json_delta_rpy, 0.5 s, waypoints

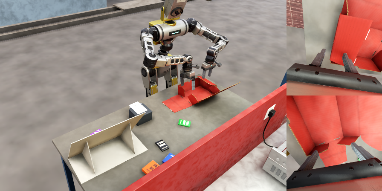R 410 -92 122, 24 -1 -97, 97 -3 24, 107. L 380 139 122, 0 0 -100, -1 -100 0, 55. Base. Camera 1434 -1241 1117, -65 48 -59, 57 82 3

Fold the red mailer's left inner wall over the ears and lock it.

{"right": {"position": {"x": 17.3, "y": -9.7, "z": -19.7}, "rotation": {"roll": 0.1, "pitch": -0.7, "yaw": 0.0}, "grip": 1.00}, "left": {"position": {"x": 0.0, "y": 0.3, "z": -0.9}, "rotation": {"roll": 0.1, "pitch": 0.0, "yaw": 0.0}}, "base": {"forward": 0.1, "left": 0.1, "turn_left": 0.0}}
